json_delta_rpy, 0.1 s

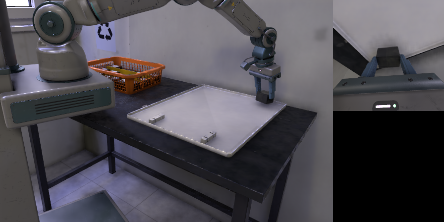R 738 -269 55, 26 -3 -96, 11 99 0, 55. Base. Camera -158 -853 379, 54 75 -38, 82 -58 3

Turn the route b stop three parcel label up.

{"arm": {"position": {"x": -17.7, "y": 19.6, "z": 2.0}, "rotation": {"roll": -0.1, "pitch": -0.2, "yaw": 3.3}, "grip": 0.46}}
